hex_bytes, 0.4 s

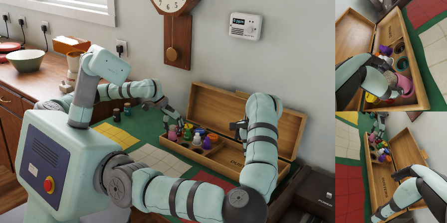R 232 530 827, 0 100 0, -5 0 100, 81, tips 13 -10 103, 18 89 104, 3 90 105. L 24 664 1146, 0 100 0, -96 0 28, 29, tips 12 -18 105, 18 -59 105, 3 -59 105. Base. Camera 733, 0 45 89, 100 0 0

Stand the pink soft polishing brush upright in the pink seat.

8008008008008008000008008008008008008008008008007FF801821800800800D3D800800800800800800800800800800800800
